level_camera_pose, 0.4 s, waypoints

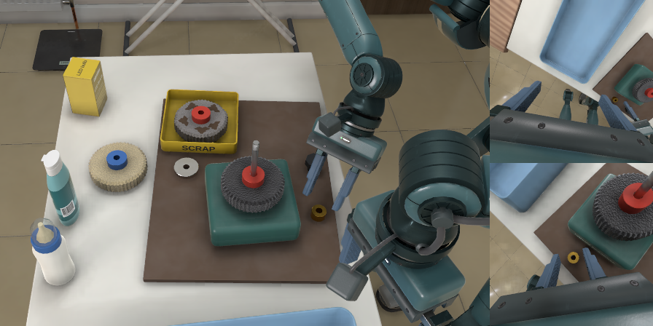R 163 738 557, -29 85 -44, -84 -1 54, 43. L 169 551 278, 0 100 0, -42 0 91, 110. Base. Camera 804, 3 76 64, 100 -5 0
R541684389471585456416499554043 L542638319500600500458500591110 B500500500

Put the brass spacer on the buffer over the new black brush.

R541693389471585456416499554043
